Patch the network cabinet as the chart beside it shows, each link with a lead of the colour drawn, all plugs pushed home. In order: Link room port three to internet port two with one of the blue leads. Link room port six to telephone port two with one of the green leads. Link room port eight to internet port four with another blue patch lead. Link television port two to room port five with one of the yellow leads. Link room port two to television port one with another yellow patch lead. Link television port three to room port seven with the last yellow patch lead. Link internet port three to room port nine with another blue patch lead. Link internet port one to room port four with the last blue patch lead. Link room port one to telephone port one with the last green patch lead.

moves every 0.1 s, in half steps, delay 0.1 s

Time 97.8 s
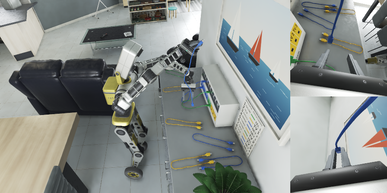C542 R567631495539443428573567486015e490678491 L560760512489571430401500516055e523723608

hold
hold
hold
hold
hold
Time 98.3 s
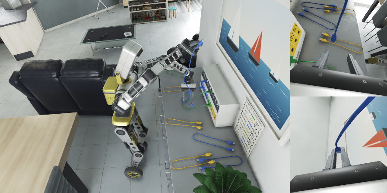C542 R567631495539443428573567486015e490678491 L560760512489571430401500516055e523723608

hold
hold
hold
hold
hold
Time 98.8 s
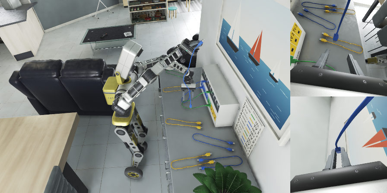C542 R567631495539443428573567486015e490678491 L560760512489571430401500516055e523723608

hold
hold
hold
hold
hold
